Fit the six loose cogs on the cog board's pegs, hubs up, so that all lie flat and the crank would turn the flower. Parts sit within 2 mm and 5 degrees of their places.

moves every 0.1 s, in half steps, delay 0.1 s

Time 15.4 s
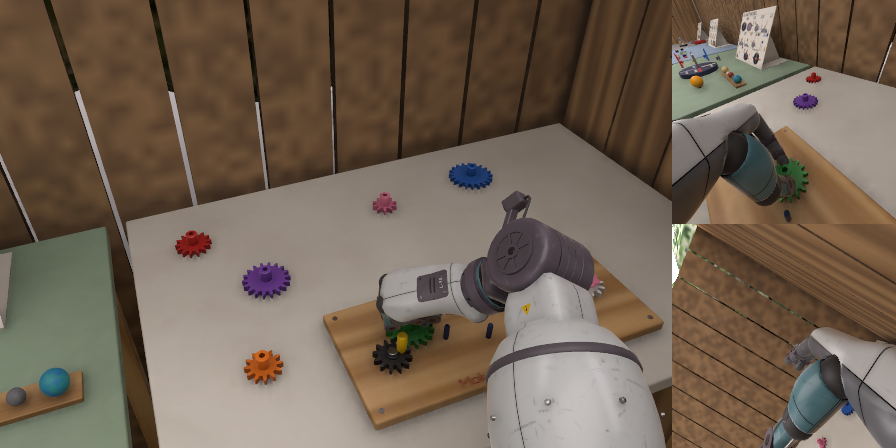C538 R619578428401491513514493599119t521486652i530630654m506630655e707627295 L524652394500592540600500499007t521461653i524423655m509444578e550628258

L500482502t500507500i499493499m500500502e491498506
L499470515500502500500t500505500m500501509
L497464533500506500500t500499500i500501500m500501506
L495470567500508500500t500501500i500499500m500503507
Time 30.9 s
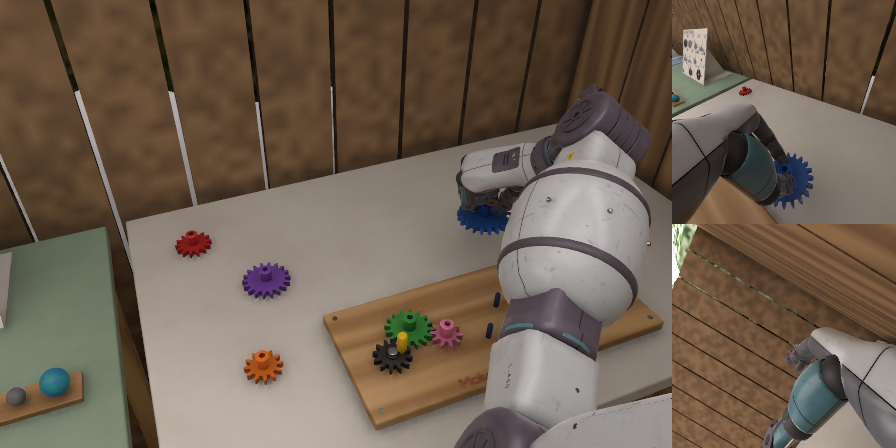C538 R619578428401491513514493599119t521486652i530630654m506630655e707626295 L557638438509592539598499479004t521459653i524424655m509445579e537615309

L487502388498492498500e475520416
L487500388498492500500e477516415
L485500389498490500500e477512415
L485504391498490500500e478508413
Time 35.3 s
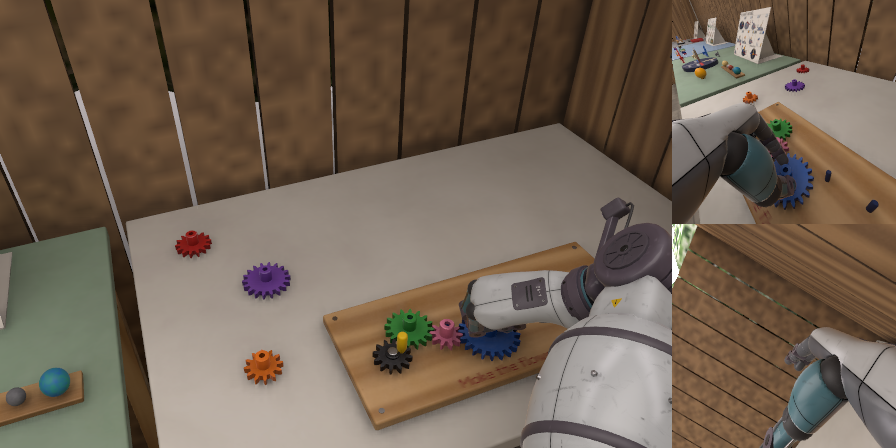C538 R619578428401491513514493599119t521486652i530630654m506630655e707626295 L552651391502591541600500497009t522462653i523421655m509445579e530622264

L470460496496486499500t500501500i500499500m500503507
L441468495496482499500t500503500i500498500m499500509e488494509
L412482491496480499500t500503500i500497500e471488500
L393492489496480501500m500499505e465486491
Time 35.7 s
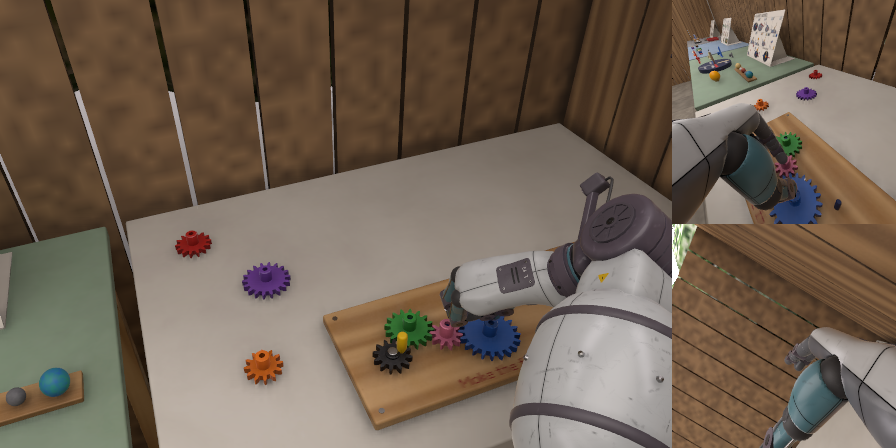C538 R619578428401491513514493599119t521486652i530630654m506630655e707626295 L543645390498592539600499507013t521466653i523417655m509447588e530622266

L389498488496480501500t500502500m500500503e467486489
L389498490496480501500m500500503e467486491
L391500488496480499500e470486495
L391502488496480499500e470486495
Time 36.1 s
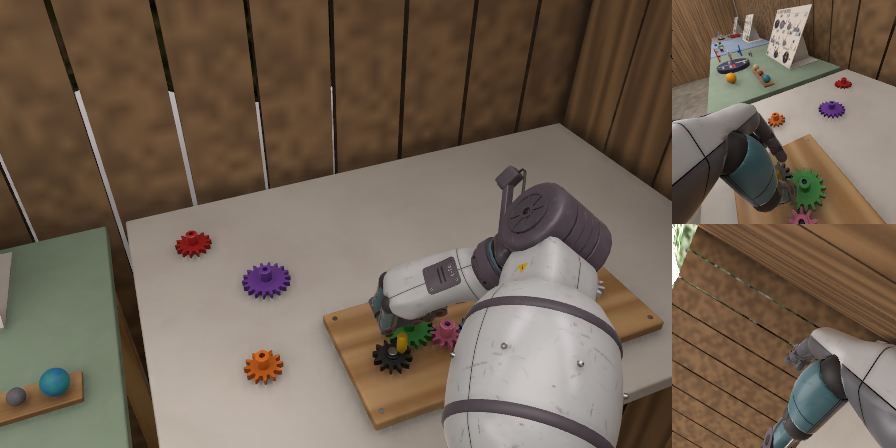C538 R619578428401491513514493599119t521486652i530630654m506630655e707626295 L519644387493593536598499522017t521468653i523415655m508446592e522618265

L389500488496480501500e471484498
L389498490496480501500e472484502
L391500488496480501500e475484506
L391504488496480501500e475486508
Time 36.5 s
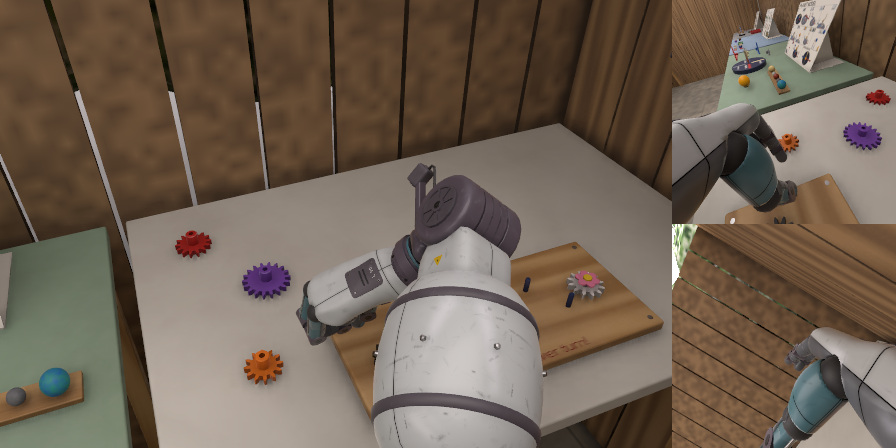C538 R619578428401491513514493599119t521486652i530630654m506630655e707626295 L496644384489594532593499536018t521468653i523415655m508446593e516615264

L395506491496480501500e478486511
L416520492496480501500e489492515
L441528495498480500500e498498519
L470532496496486501500
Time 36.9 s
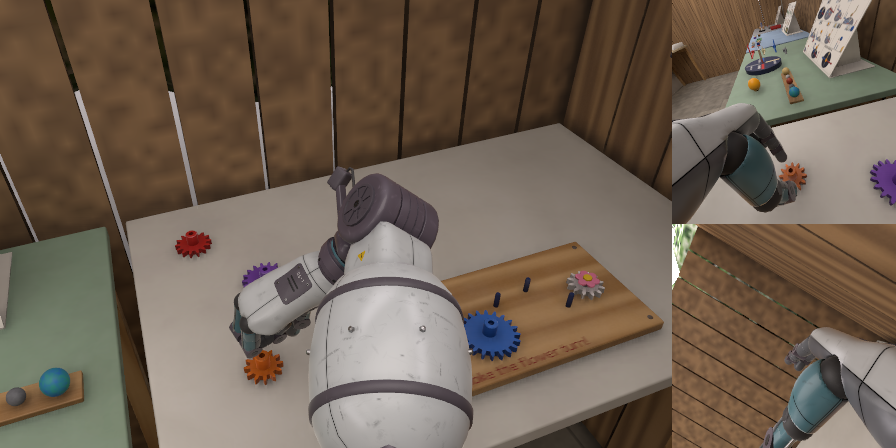C538 R619578428401491513514493599119t521486652i530630654m506630655e707626295 L475647382485595528587499549018t521468653i523415655m508446593e512613266

L489524498498492500500
L498510500500496502500
hold
hold
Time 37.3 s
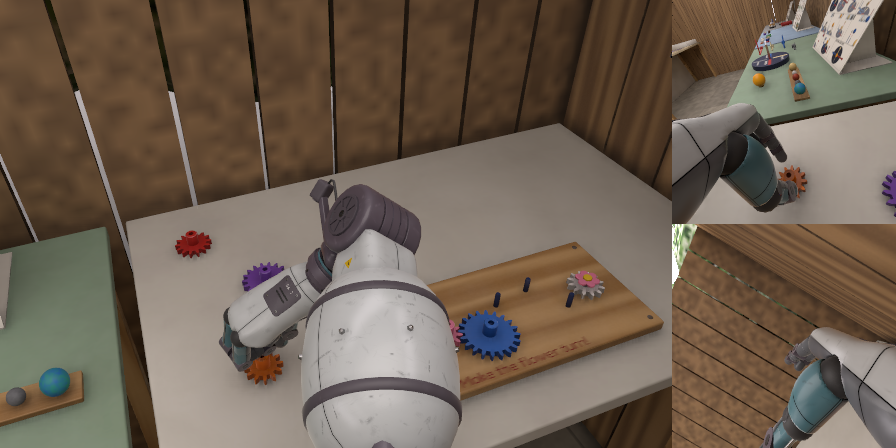C538 R619578428401491513514493599119t521486652i530630654m506630655e707626295 L473651382483595526584500554018t521468653i523415655m508446593e513613268

hold
L498510502
L497520505t500499500i500502500
L497524503t500495500i500506500
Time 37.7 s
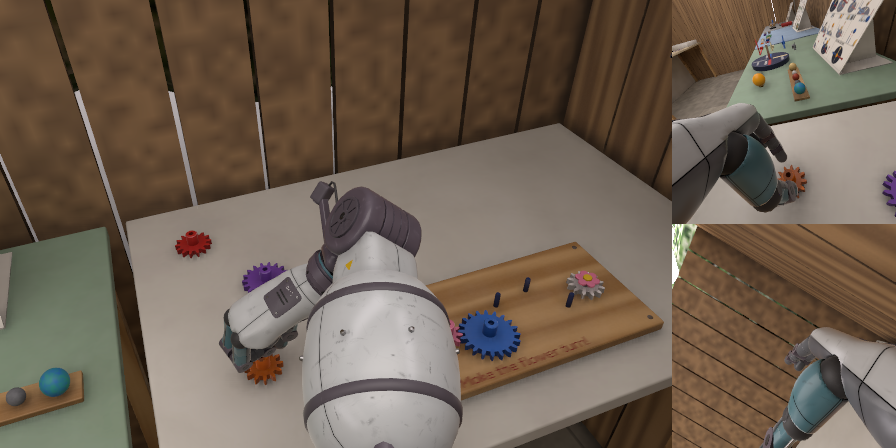C538 R619578428401491513514493599119t521486652i530630654m506630655e707626295 L472652382483595526584500554018t521468653i523415655m508446593e513614268

L498518500
L500512500i500506500
Lt500497500i501506500
L500504500t500497500i501506500
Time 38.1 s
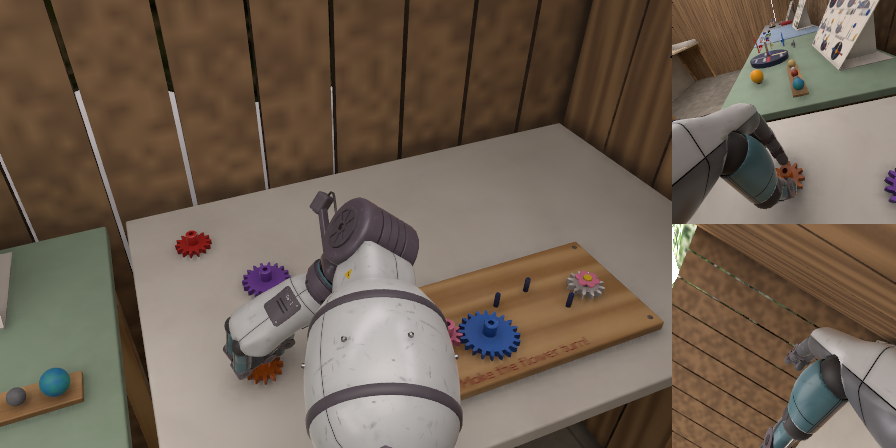C538 R619578428401491513514493599119t521486652i530630654m506630655e707626295 L472656382483595526584500554010t521464653i523421655m508446593e514614268

Lt500497500i501506500
Lt500501500i500501500
Lt500497499i500504498m500500499
Lt500493498i501507497m500500496
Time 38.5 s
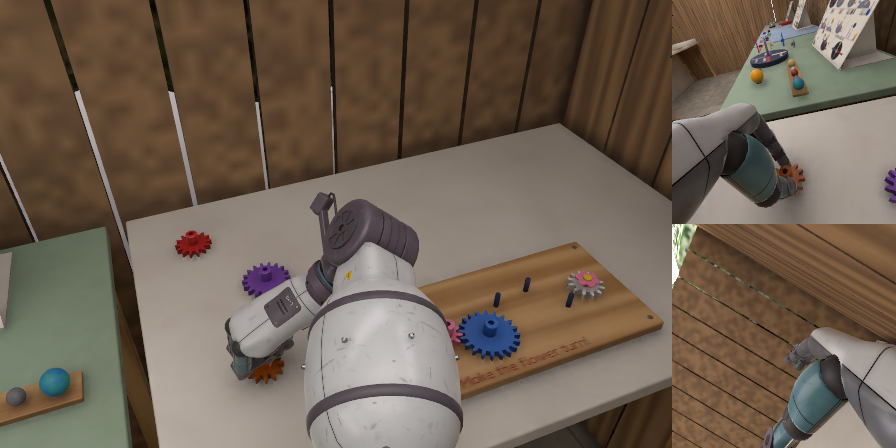C538 R619578428401491513514493599119t521486652i530630654m506630655e707626295 L472656382483595526584500554007t522463653i524425655m508446593e515614268

Lt501490498i502509497
Li501508498m500500496
Lm500500496
Lm500500496
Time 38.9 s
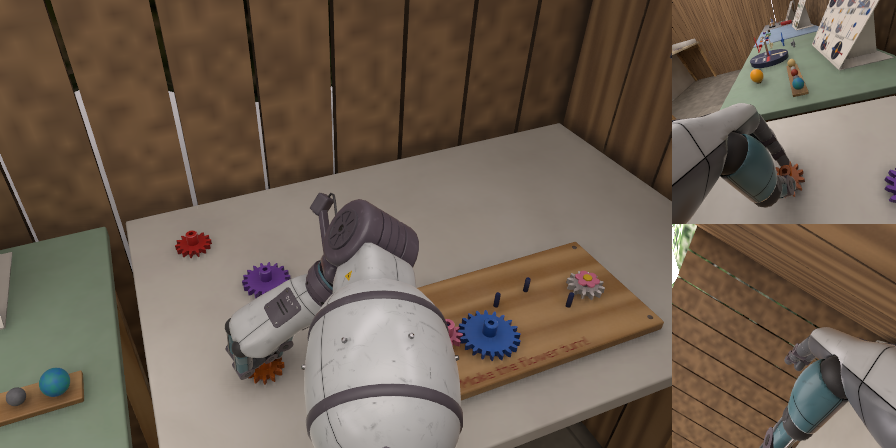C538 R619578428401491513514493599119t521486652i530630654m506630655e707626295 L472656382483595526584500554005t521461653i524426655m508446588e515614268

L500492500t501493498m500500496
L500478500m500500496
L502458502500508498500
L509440504500516498500m500500496e471484490
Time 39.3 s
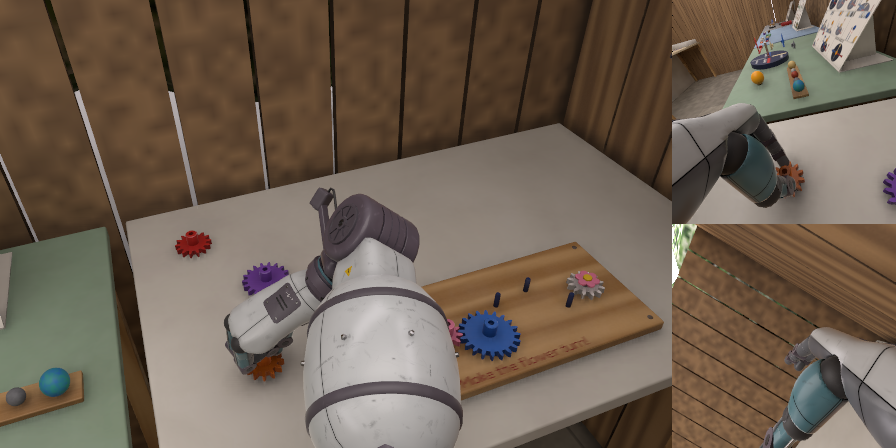C538 R619578428401491513514493599119t521486652i530630654m506630655e707627295 L472653382483595526585500553005t521461653i524426655m509445583e514614268

L533430509500520500500e474484494
L559430517500520500500e487490505
L586450526500520500500m500499498e504500516
L601476530500520500500e517510521
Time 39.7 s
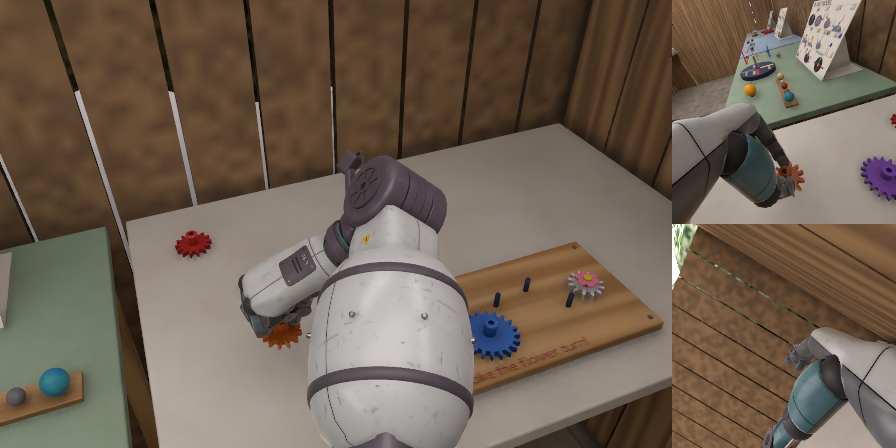C538 R619578428401491513514493599119t521486652i530630654m506630655e707626295 L481639385487595529591500541005t521461653i524426655m509445580e510611267

L611498530498522498500e525516521
L610498532500522498500e528516524
L608498531500522498500e530514526
L609500530500522498500e533514527
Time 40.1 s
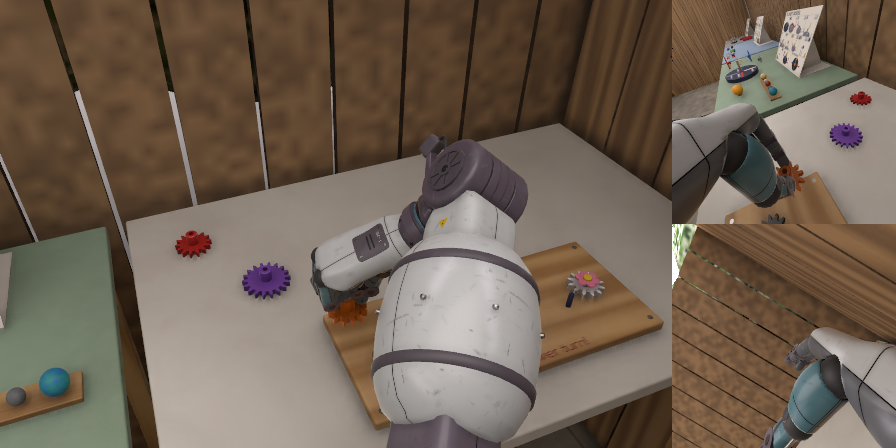C538 R619578428401491513514493599119t521486652i530630654m506630655e707627295 L504637392492595530597500526006t521461653i524426655m509444579e514614272

L609502530500520500500e533514529
L610502532500520500500e534514531
L610500532500522498500e534514533
L610500532502522498500e537512535
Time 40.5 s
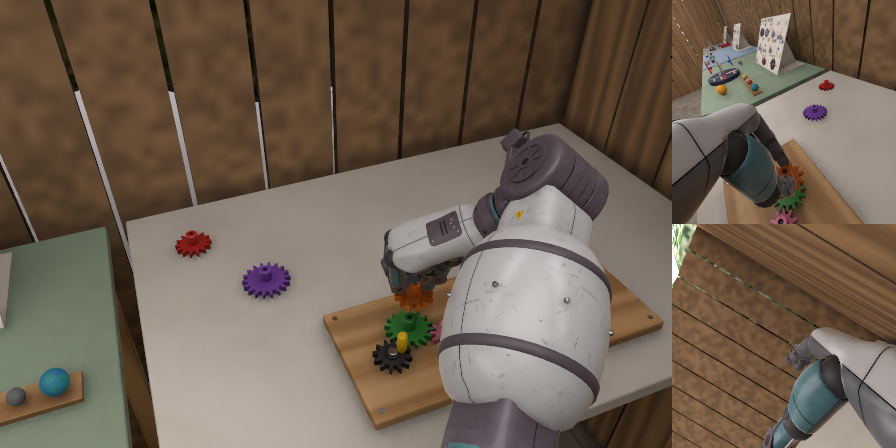C538 R619578428401491513514493599119t521486652i530630654m506630655e707626295 L527638398496595530599501511006t521461653i524426655m509444579e521617279

L608502531502522498500e538512532
L603504530500522498500e538510532
L585514524500520498500e530506522
L563524516500518498500e516504509
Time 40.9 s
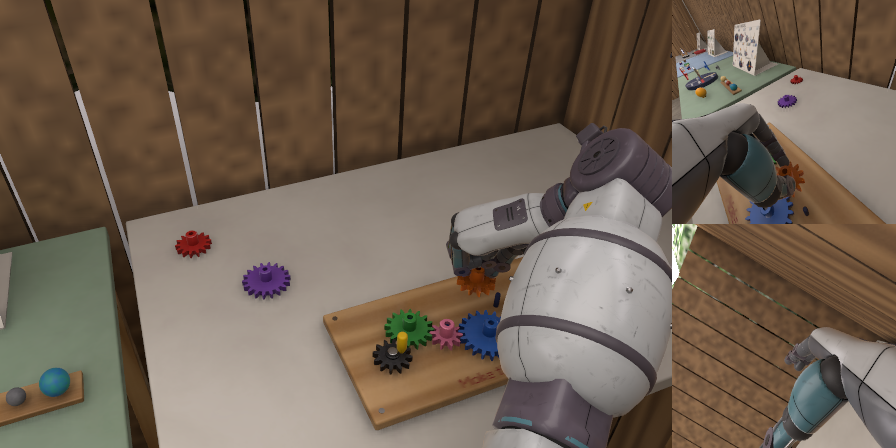C538 R619578428401491513514493599119t521486652i530630654m506630655e707627295 L550638405501595530600500495006t521461653i524426655m509444579e529619286

L537526510502516498500
L515522505502510498500
L502512502t502492498
L500504498500502500500
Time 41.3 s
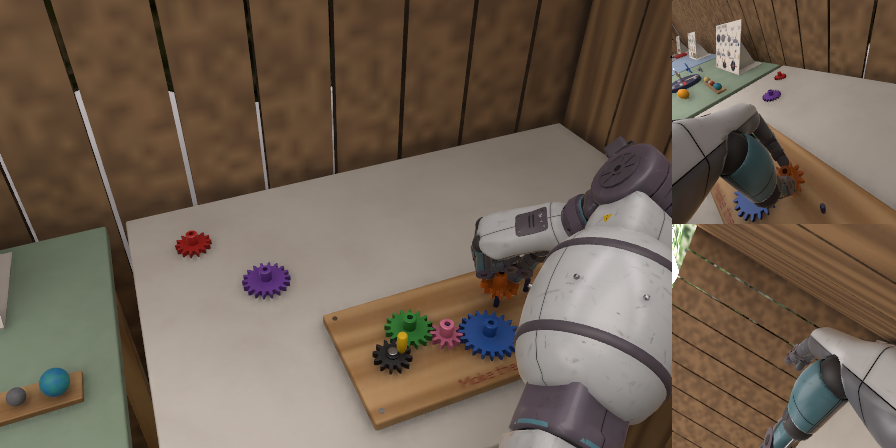C538 R619578428401491513514493599119t521486652i530630654m506630655e707626295 L557643407504595530599500486006t521461653i524426655m509444579e531620287

hold
hold
hold
L500502500500496500500
L502504498502492500500
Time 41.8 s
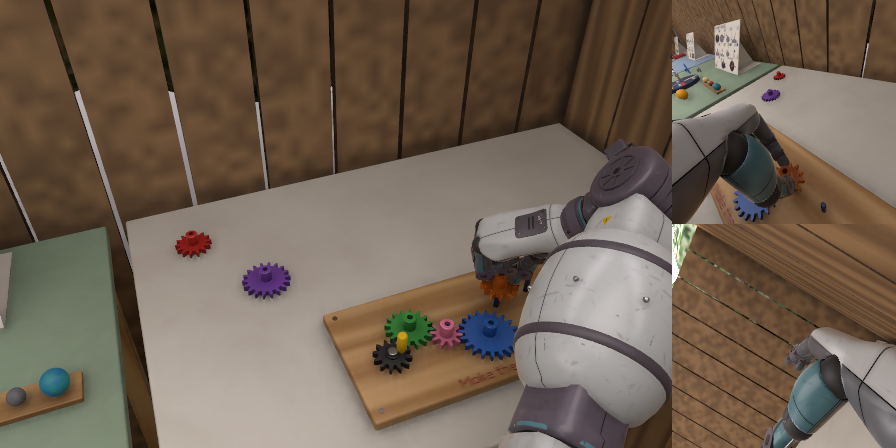C538 R619578428401491513514493599119t521486652i530630654m506630655e707626295 L557643407504595530599500486006t521461653i524426655m509444579e531620286

L502504498502490500500
L501506496500490500500
L500506498
L500510500
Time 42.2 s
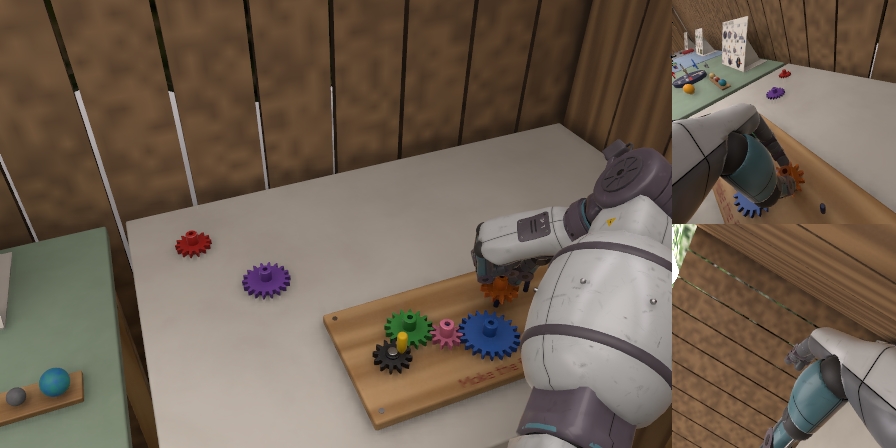C538 R619578428401491513514493599119t521486652i530630654m506630655e707626295 L557644406503595531600500492006t521461653i524426655m509444579e534621287

L500510500
L502510500
L500510500
L500510500
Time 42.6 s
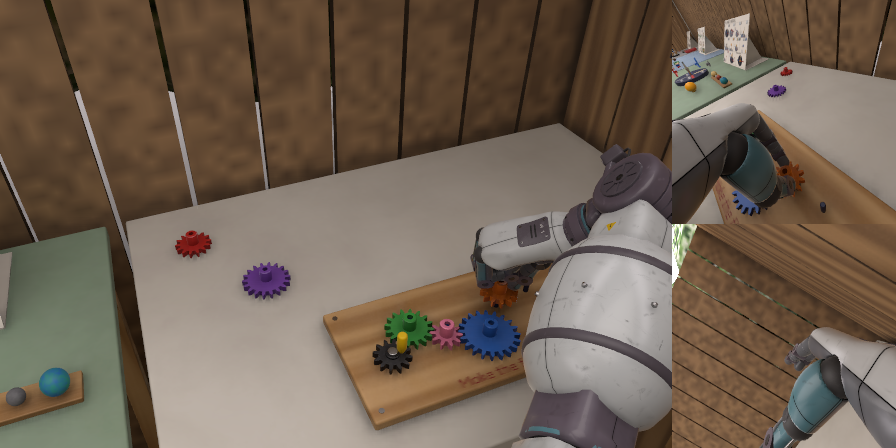C538 R619578428401491513514493599119t521486652i530630654m506630655e707626295 L557646406503595531600500493006t521461653i524426655m509444579e535621286

L500510500
L500510500
L500510500
L500510500
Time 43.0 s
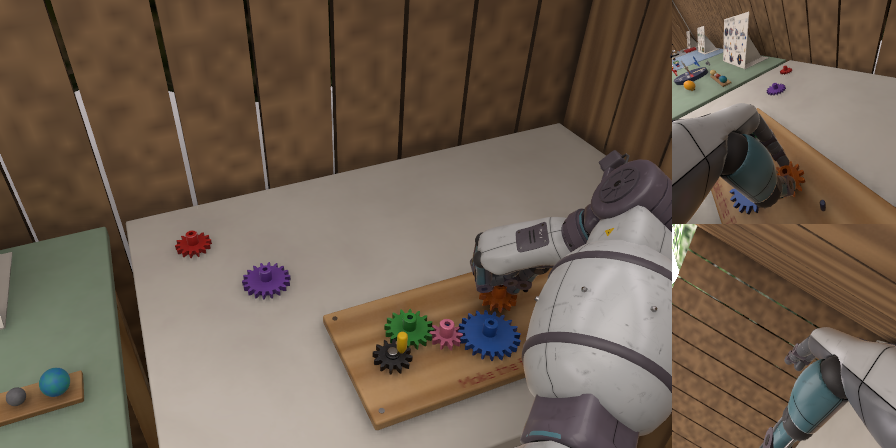C538 R619578428401491513514493599119t521486652i530630654m506630655e707626295 L557649406503595531600500493006t521461653i524426655m509444579e535621285

L500510500
L500510500
L500510500e496500501
L500508500e496498501
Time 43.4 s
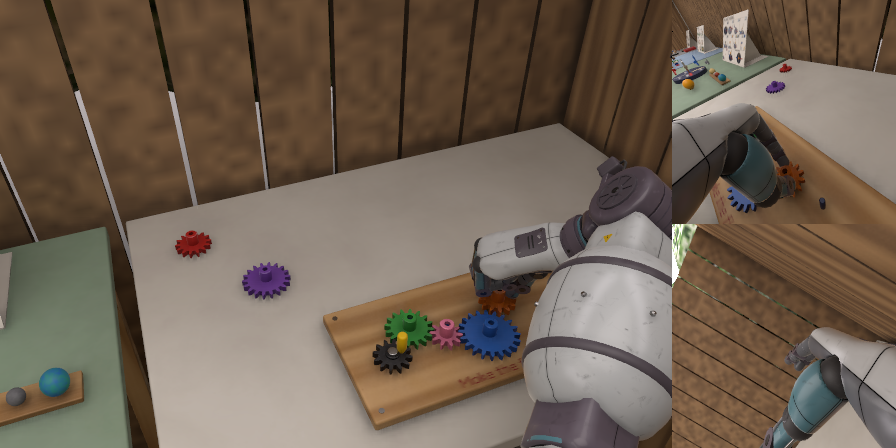C538 R619578428401491513514493599119t521486652i530630654m506630655e707626295 L557651406503595531600500493006t521461653i524426655m509444579e535622285

L500506500e498500498
hold
hold
hold
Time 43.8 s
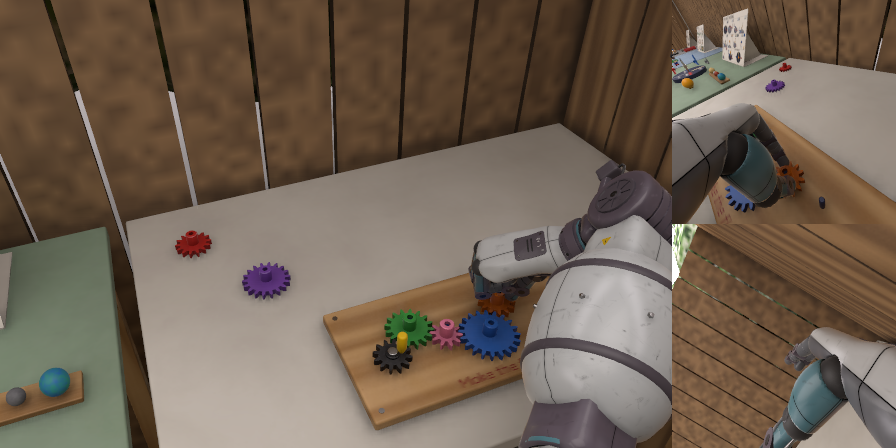C538 R619578428401491513514493599119t521486652i530630654m506630655e707626295 L557652406503595531600500493005t522461653i524426655m509444579e535622285

Lt502494498i501506498
L500498500t500498500i500502500
Lt500501500i500499500
hold
Lt500501500i500499500
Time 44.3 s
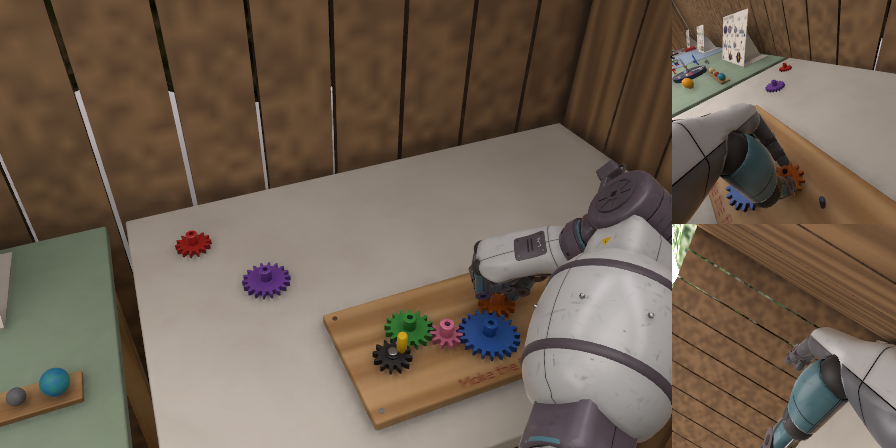C538 R619578428401491513514493599119t521486652i530630654m506630655e707627295 L557652406503595531600500493007t521462653i524425655m509444579e535622285

L500498500i500499500
L500490500t500503500i499497500
L498482500500498500500t500505500i499493500m500501503
L486470503500494500500m500503505
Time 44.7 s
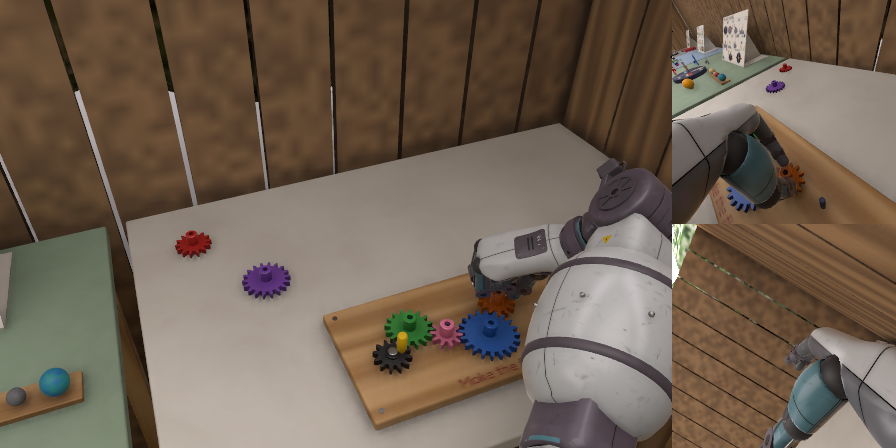C538 R619578428401491513514493599119t521486652i530630654m506630655e707627295 L557650406503595531600500493010t521464653i523423655m509444579e535622285

L471464507502490500500t501500500i500498500m500501509
L440472516502486500500t501502500i500497500m500500505e481490515
L412488520500484502500t500502500m500500504e470486513
L395496524500484502500t500502500m500500503e465484510
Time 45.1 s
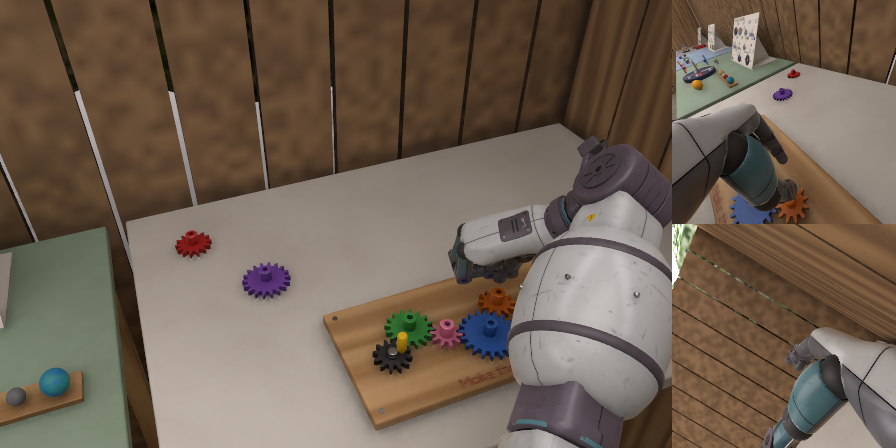C538 R619578428401491513514493599119t521486652i530630654m506630655e707627295 L548644408500595532600500501015t522467653i523417655m509446587e533621287

L393498524502486500500e467484508
L393498524502486500500m500500503e467484509
L394500522502486502500m500500503e470484511
L394502522502484502500e471482515
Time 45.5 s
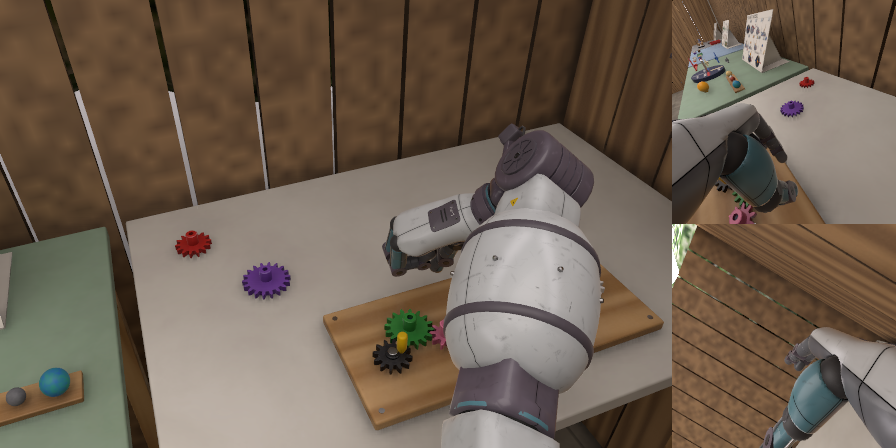C538 R619578428401491513514493599119t521486652i530630654m506630655e707627295 L525644413497595532599499512017t522469653i523416655m509447590e526617289

L393500524502484502500m500499502e473480518
L393498526502484502500e474480520
L395500524502486502500m500499501e474480522
L395502524502486502500e477480524
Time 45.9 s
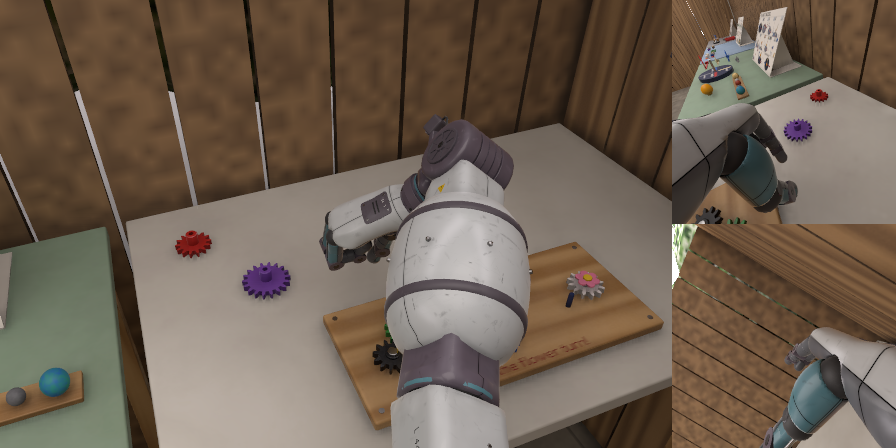C538 R619578428401491513514493599119t521486652i530630654m506630655e707626295 L502644418493594533597499523018t522469653i523416655m509446592e520613293

L392500522502484502500e478478528
L395504524502484502500e478478532
L401510523500486502500e482478531
L420522518500486502500e492484528
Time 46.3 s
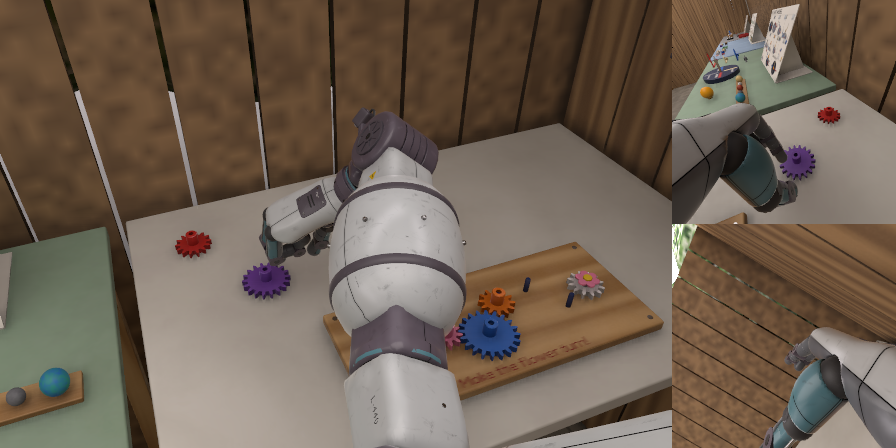C538 R619578428401491513514493599119t521486652i530630654m506630655e707626295 L480645423489594533594499533018t522469653i523416655m509446593e515609299

L443528513502486502500
L473534506502490502500
L491524504502494502500
L498512502
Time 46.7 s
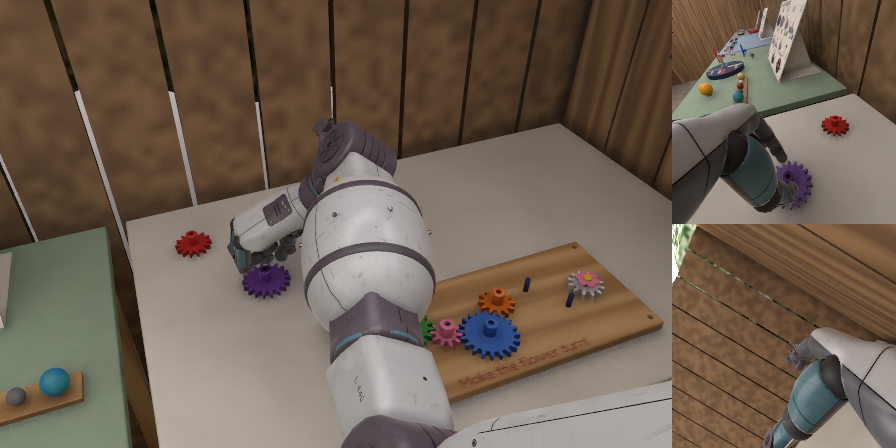C538 R619578428401491513514493599119t521486652i530630654m506630655e707627295 L469651426486594533591499541018t522469653i523416655m509446593e515606304

L500504500500498502500
hold
L502500500
L500502500
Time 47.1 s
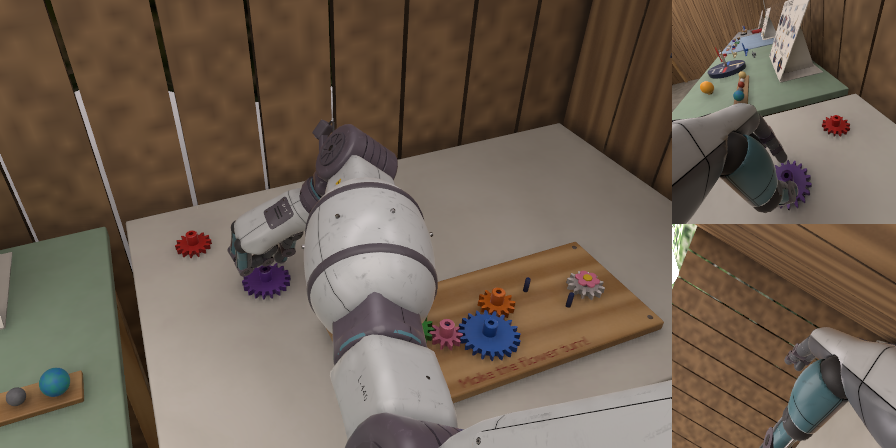C538 R619578428401491513514493599119t521486652i530630654m506630655e707627295 L469651426485593533591500542018t522469653i523416655m509446593e516607305

L500510498
L500516498t500499500i500503500
L500520498t500496500i500506500
L500518500
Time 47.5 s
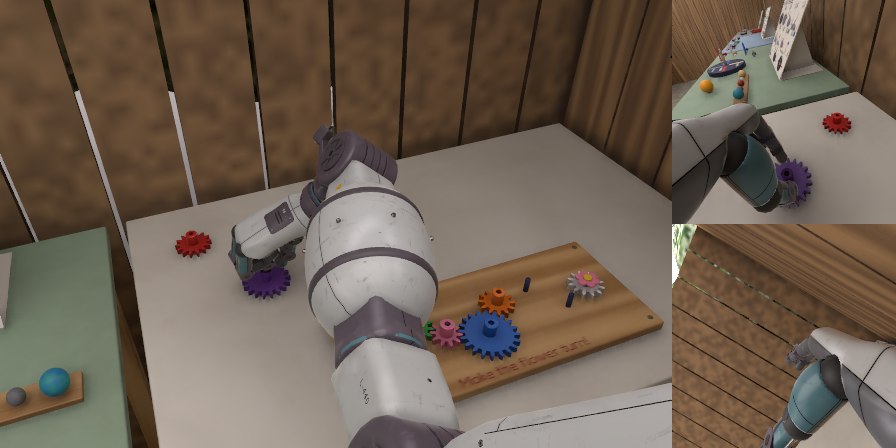C538 R619578428401491513514493599119t521486652i530630654m506630655e707627295 L469654425485593533591500542017t522468653i523417655m509446593e516607304

L500512500t500496500i501506500
L500506500t500496500i501506500
L500502500i501506500
Lt500497500i501506500
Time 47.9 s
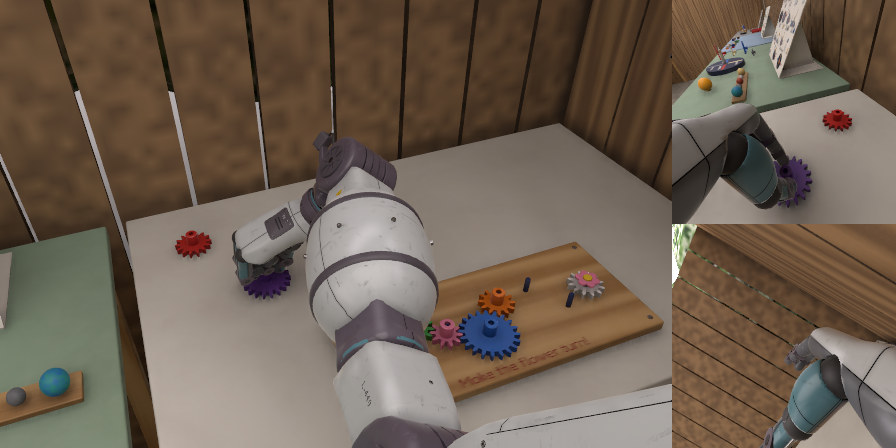C538 R619578428401491513514493599119t521486652i530630654m506630655e707627295 L469656425485593533591500542008t522463653i524424655m509446593e517607304

L500502500t499500500i500502499
Lt500496499i501505498m500500499
Lt500492498i501507497m500501496
Lt500491497i501509497
